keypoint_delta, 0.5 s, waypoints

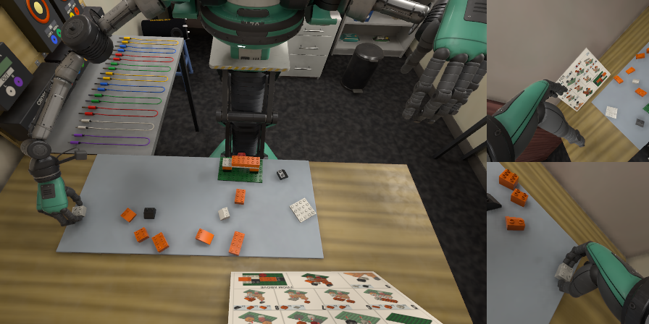R -503 710 249, -1 100 0, 19 0 -98, 34, tips 15 22 124, 23 72 125, 7 71 125, -10 40 66, -21 39 59. L 288 253 308, 0 100 0, 28 0 96, 96, tips 15 12 123, 21 -106 124, 4 -106 125, -13 -107 122, -28 -104 102. Base. Camera 739, 2 85 53, 100 -3 0

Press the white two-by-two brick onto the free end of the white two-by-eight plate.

R503494501501501491498501508t500507499i501496500m500495500r500500500l500500499 L500500500
